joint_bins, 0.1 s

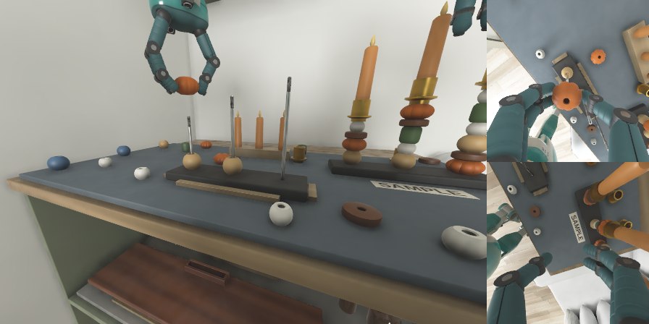R joints 152 98 -91 118 -59 104 -85, 386 -297 253, 1 -1 -100, 75 -66 1, 46, tips 0 -32 146, 12 31 147, -12 31 147. L joints 138 54 -85 92 -66 92 8, 508 72 187, 0 0 -100, 51 -86 0, 36, tips 0 27 145, 12 -27 146, -12 -26 147. Torso joints 363. Base. Head -4 16. Camera 186 -7 132, 96 -7 -27, -7 -100 0

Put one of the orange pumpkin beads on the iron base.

128 128 128 128 128 128 128 95 128 128 128 128 128 128 128 128 128 124 128 127 131 125 124 129 43 128 128 128 128 128 128 128 128 128 128 128 128 128 128 128
